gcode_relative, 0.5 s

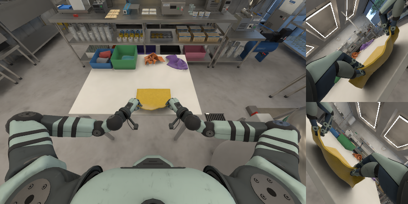R 457 -89 883, 45 29 -84, 80 27 53, 0, tips 12 35 106, 16 45 106, 1 41 107, -11 39 102. L 454 80 884, 45 -30 -84, -80 28 -52, 0, tips 13 -28 106, 22 -39 105, 3 -41 107, -10 -38 103. Base. Head 0 56. Camera 125 0 1412, 56 0 -83, 0 -100 0

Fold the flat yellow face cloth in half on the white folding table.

T1 G91 G1 X36.6 Y-3.2 Z16.0 A-2.2 B13.0 C-2.3 S0.6
T2 G91 G1 X34.3 Y2.3 Z14.4 A2.7 B12.7 C2.9 S0.0
